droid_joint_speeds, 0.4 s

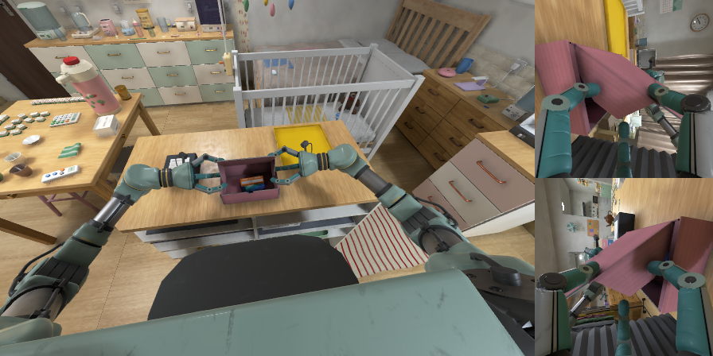R joints 30 40 -37 94 -82 62 -63, 504 -96 131, 18 95 -26, -44 -16 -88, 77, tips 0 -47 147, 40 23 147, -40 23 147. L joints 31 40 -36 93 -83 64 -64, 506 94 131, 17 -95 -26, 43 -17 89, 77, tips 0 47 147, 41 -23 147, -40 -23 147. Torso joints 417. Base. Camera 98 -11 624, 59 -9 -80, -14 -99 0

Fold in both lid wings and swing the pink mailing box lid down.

[0.50, 0.12, -0.44, -0.03, -0.43, 0.39, -0.36, 0.46, 0.000, 0.000, 0.000, 0.000, 0.000, 0.000, 0.000, 0.000, 0.000, 0.50, 0.11, -0.45, -0.04, -0.42, 0.39, -0.39, 0.46, 0.000, 0.000, 0.000, 0.000, 0.000, 0.000, 0.000, 0.000, 0.000, 0.000, 0.000, 0.000, 0.000]
